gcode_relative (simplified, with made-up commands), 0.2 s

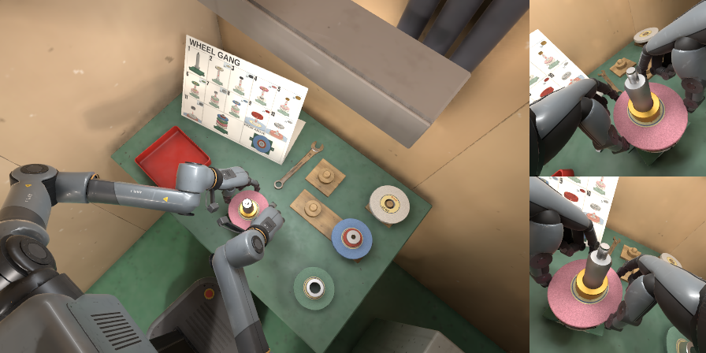R 482 81 97, -1 22 -98, 100 -2 -2, 52, tips 10 -1 123, 28 91 125, 6 44 72, -13 40 64. L 491 182 99, -6 -20 -98, -98 17 3, 49, tips 9 -2 122, 28 -92 124, 6 -44 75, -13 -40 67. Base. Camera 352 -91 1076, 22 26 -94, 72 -69 -2

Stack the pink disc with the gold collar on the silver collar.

T1 G91 G1 X0.0 Y0.0 Z0.0 A0.0 B0.0 C0.0 S37.3
T1 M100 (thumb) -3.7 -0.3 -0.7
T1 M100 (middle) 0.0 0.0 -1.3
T1 M100 (ring) 0.0 0.0 -1.3
T2 G91 G1 X0.6 Y-0.2 Z0.6 A0.0 B0.0 C0.0 S34.2
T2 M100 (thumb) -0.2 -8.6 0.7
T2 M100 (index) -0.9 8.3 0.8
T2 M100 (middle) 0.0 0.0 -3.1
T2 M100 (ring) 0.0 0.0 -3.1
